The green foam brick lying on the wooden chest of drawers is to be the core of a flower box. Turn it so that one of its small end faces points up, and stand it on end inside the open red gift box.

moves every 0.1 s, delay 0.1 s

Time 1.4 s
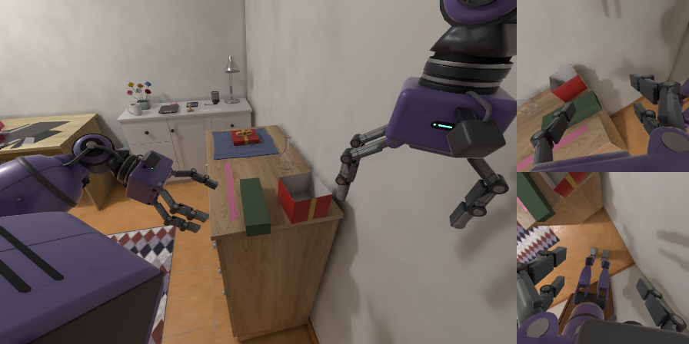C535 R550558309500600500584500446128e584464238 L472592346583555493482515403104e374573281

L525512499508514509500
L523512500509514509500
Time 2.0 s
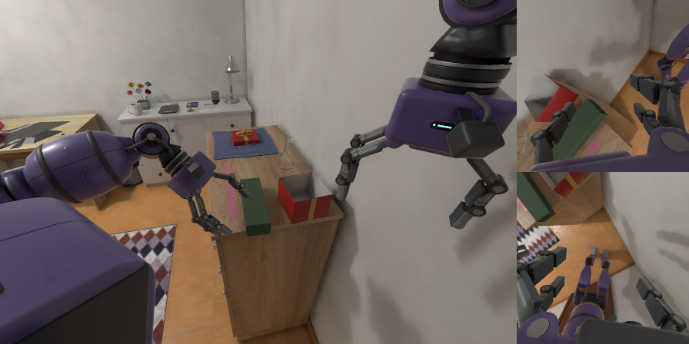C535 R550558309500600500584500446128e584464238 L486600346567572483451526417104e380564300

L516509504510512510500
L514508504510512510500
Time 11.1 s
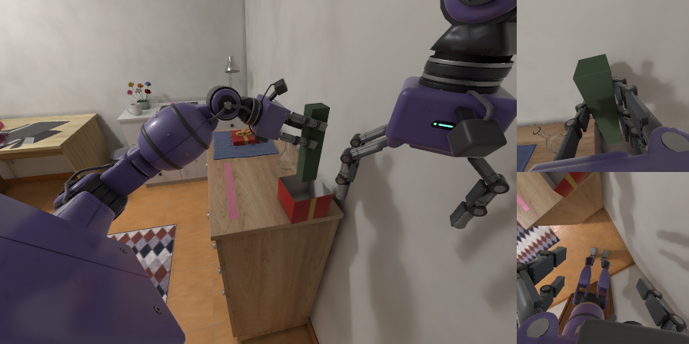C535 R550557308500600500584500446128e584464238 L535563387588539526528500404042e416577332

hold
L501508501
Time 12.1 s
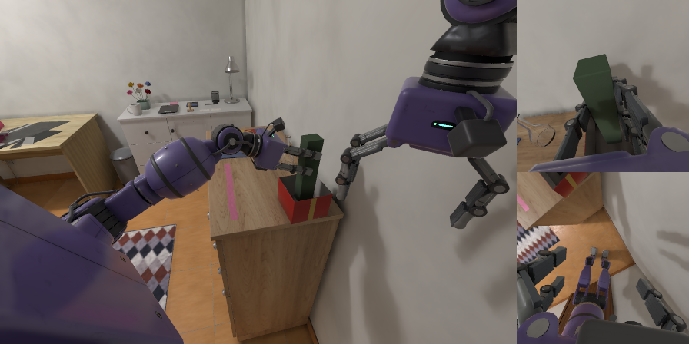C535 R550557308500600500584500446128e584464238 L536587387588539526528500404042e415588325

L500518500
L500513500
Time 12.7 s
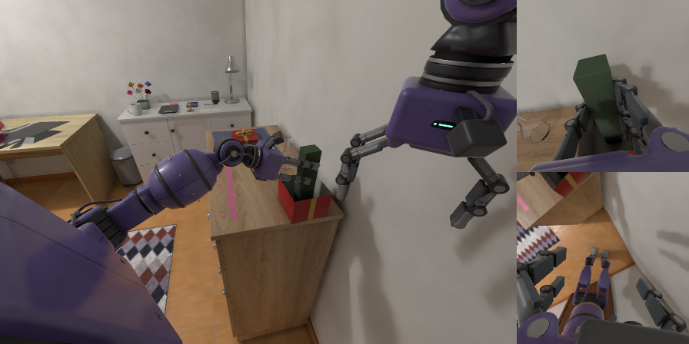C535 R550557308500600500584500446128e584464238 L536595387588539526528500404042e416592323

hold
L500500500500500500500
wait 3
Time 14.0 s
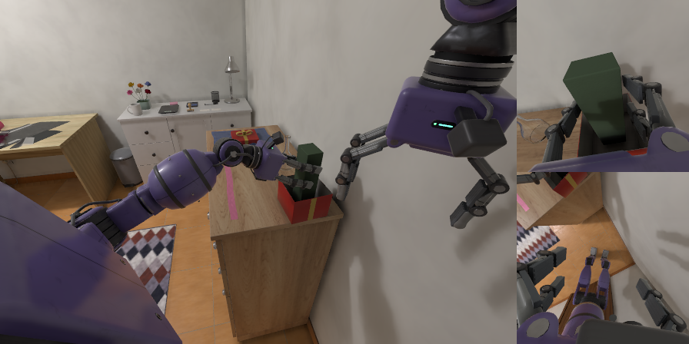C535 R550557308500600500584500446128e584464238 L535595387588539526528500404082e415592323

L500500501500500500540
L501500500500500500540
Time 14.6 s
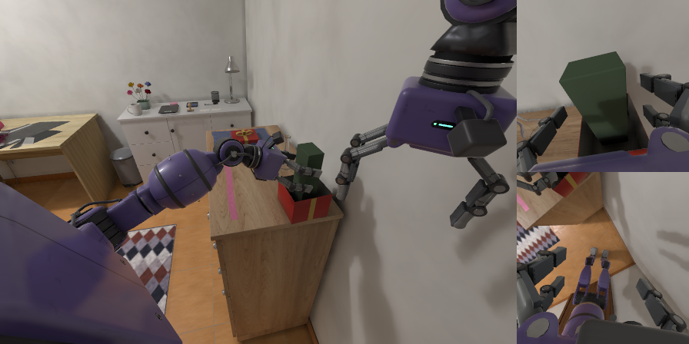C535 R550557308500600500584500446128e584464238 L536595387588539526528500404128e416592323

L498499499
L492497497
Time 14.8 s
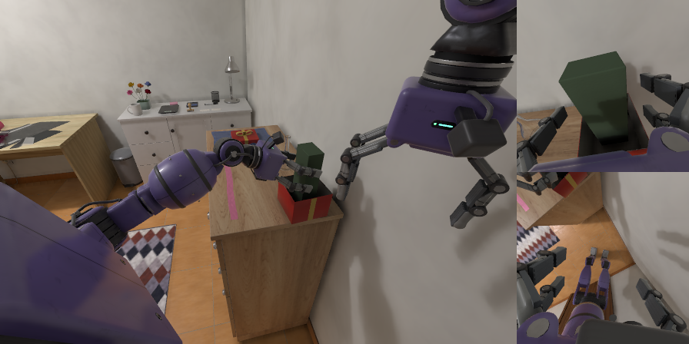C535 R550557308500600500584500446128e584464238 L535595387588539526528500404128e416592323

L485493495
L478489493
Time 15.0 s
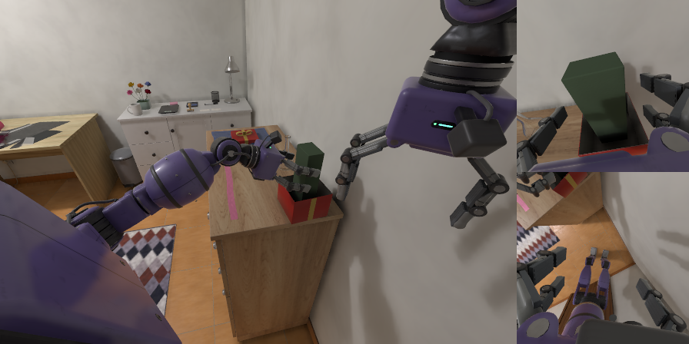C535 R550557308500600500584500446127e584464238 L533594386588539526528500404128e414592322

L473483492
L470477491
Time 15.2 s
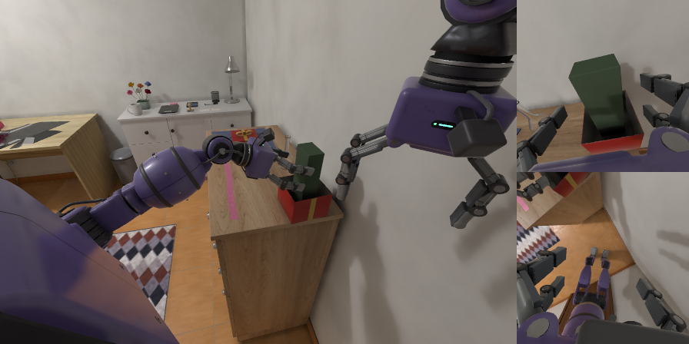C535 R550557308500600500584500446128e584464238 L528591385588539526528500404128e410590320

L469472491
L470469491
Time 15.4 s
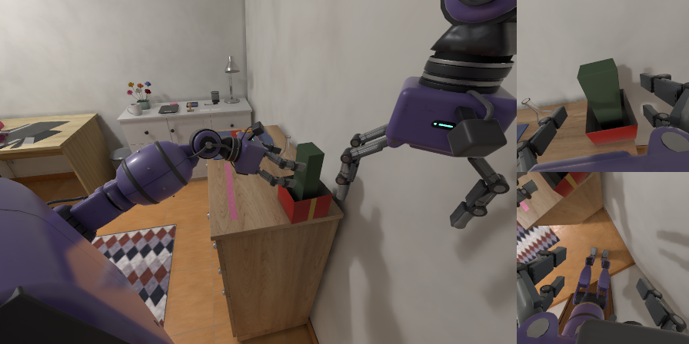C535 R550557308500600500584500446128e584464238 L521585383588539526528500404128e404587318

L473469492
L478471494
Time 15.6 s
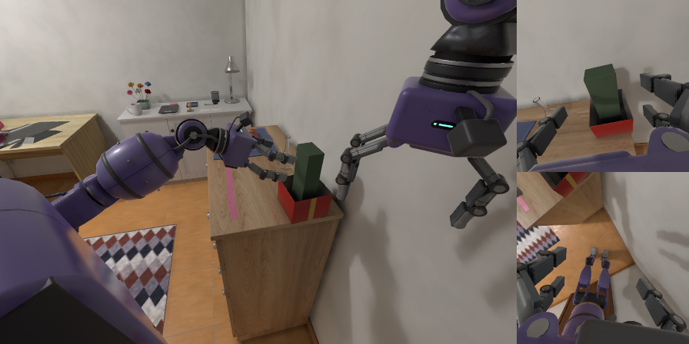C535 R550557308500600500584500446128e584464238 L514578381588539526528500404128e398582315

L484475495
L489481497
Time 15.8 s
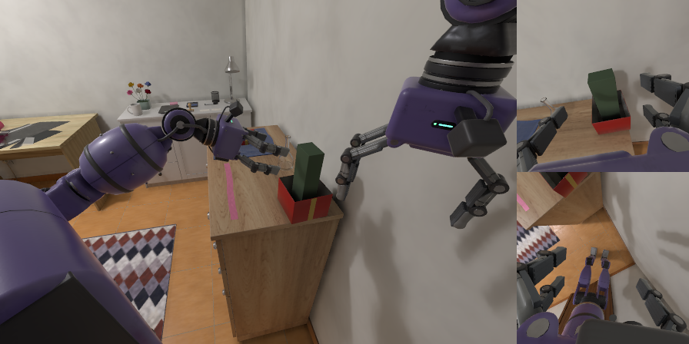C535 R550557308500600500584500446128e584464238 L510572379588539526528500404128e395579314

L493488498
L497494500
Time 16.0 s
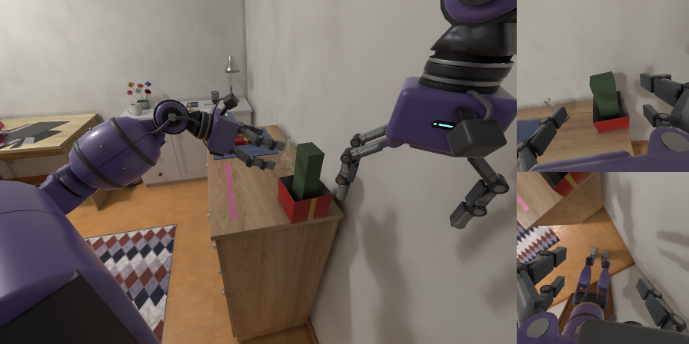C535 R550557308500600500584500446128e584464238 L507568379588539526528500404128e393577313

hold
hold
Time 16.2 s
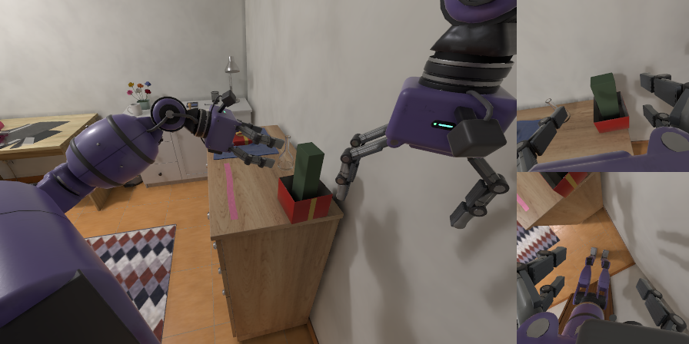C535 R550557308500600500584500446128e584464238 L507567379588539526528500404128e393576313

L500500500
hold
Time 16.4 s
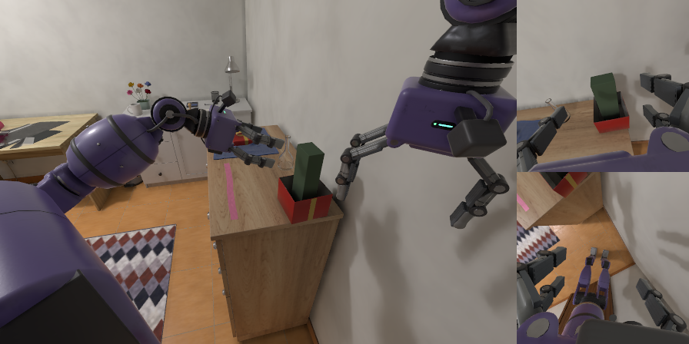C535 R550557308500600500584500446128e584464238 L507567379588539526528500404128e393576313

hold
hold
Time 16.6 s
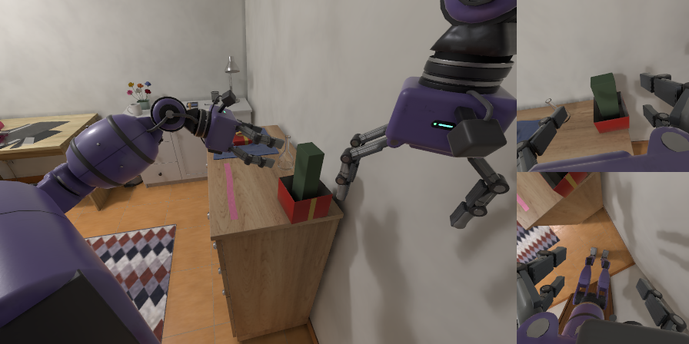C535 R550557308500600500584500446128e584464238 L507567379588539526528500404128e393576313

hold
hold
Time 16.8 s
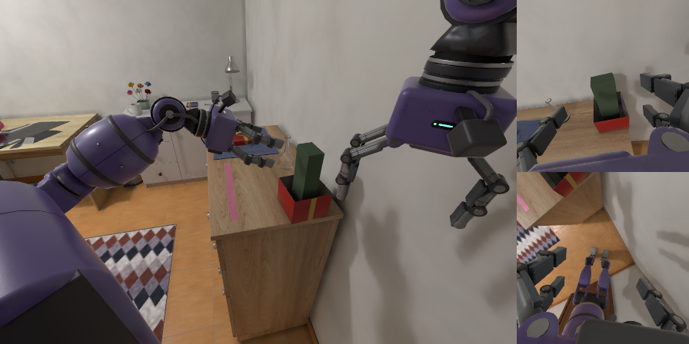C535 R550557308500600500584500446128e584464238 L507567379588539526528500404128e393576313

hold
hold
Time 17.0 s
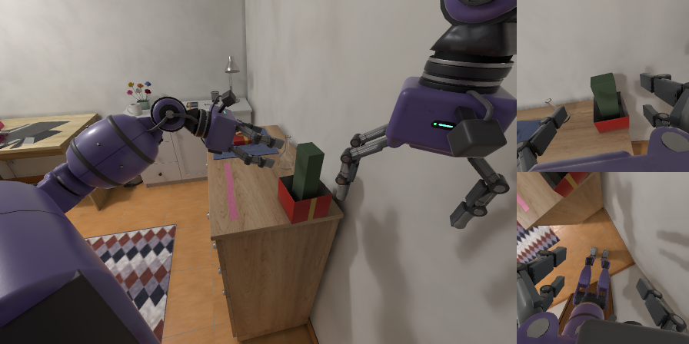C535 R550557308500600500584500446128e584464238 L507567379588539526528500404128e393576313

done
